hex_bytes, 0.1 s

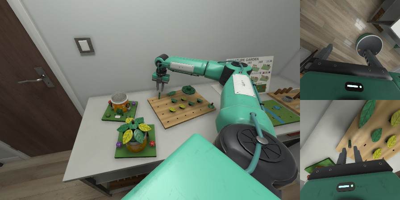R 73 484 650, 0 100 -1, 93 0 -37, 24. L -584 282 -151, 0 100 0, 79 0 61, 110. Base. Head -38 42. Camera 596, 0 67 74, 100 0 0

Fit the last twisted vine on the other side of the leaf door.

8007FC807800800800C8D800800800800800800000800800800800800
